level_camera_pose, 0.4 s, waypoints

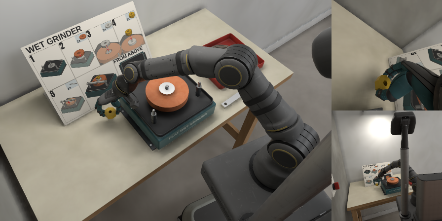R -183 826 580, 0 100 0, -100 0 -5, 34, tips 13 16 104, 20 63 105, 5 63 105. Base. Camera 881, 1 81 58, 100 -2 0
R454706395500600500400500495034t500500500i500500500m500500500 B500500500

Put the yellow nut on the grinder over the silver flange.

R454705395501600500400501495020t501511498i500494499m500494499
